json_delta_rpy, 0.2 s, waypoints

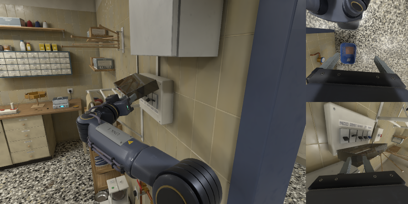R 678 -205 1420, 70 -70 14, 71 66 -25, 35. L 317 202 1305, 0 0 -100, 0 100 0, 110. Camera 57 -36 1590, 88 -38 -28, -40 -92 0

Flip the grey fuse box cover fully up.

{"right": {"position": {"x": 2.4, "y": -0.7, "z": 27.6}, "rotation": {"roll": 5.7, "pitch": -6.9, "yaw": 1.4}, "grip": 0.28}, "left": {"position": {"x": 0.3, "y": -0.3, "z": 0.0}, "rotation": {"roll": 0.1, "pitch": 0.0, "yaw": 0.0}}}
